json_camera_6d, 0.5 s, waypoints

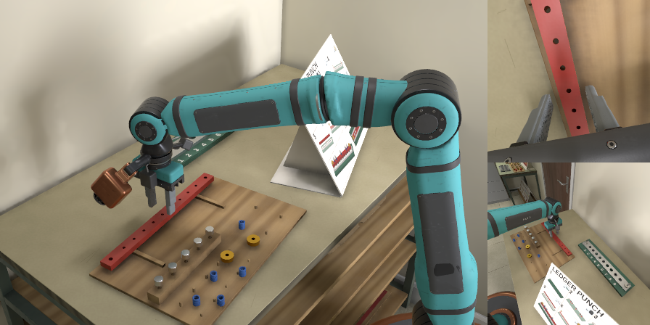R -192 99 1336, 0 83 55, 85 29 -44, 44. Base. Camera 878, 0 -83 -55
{"arm": {"position": [-0.192, 0.099, 1.336], "rotation": [0.524, -0.468, 0.712, 0.852, 0.290, -0.436], "gripper": 0.044}, "base": [0.000, 0.000, 0.000]}

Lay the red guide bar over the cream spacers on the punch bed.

{"arm": {"position": [-0.193, 0.122, 1.351], "rotation": [0.524, -0.468, 0.712, 0.852, 0.290, -0.436], "gripper": 0.044}, "base": [0.000, 0.000, 0.000]}
